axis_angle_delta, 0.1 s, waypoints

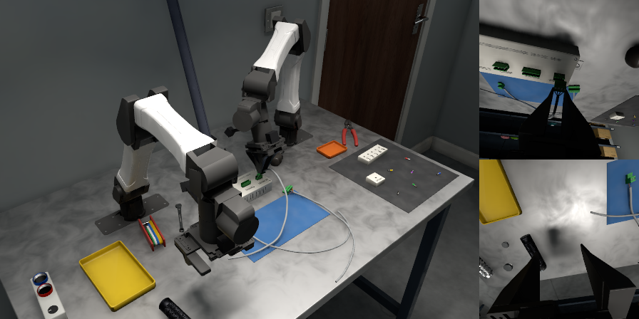R 398 -296 119, -4 0 -100, 3 100 0, 75. L 202 48 76, 38 1 -92, 0 100 1, 19. Camera 945 -646 790, -64 53 -56, 63 77 0

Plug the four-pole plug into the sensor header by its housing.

right position: 0.0 0.0 0.0
left position: 0.2 -0.4 0.0; rotation: 0.91 0.40 -0.13 0.7; gripper: 0.9
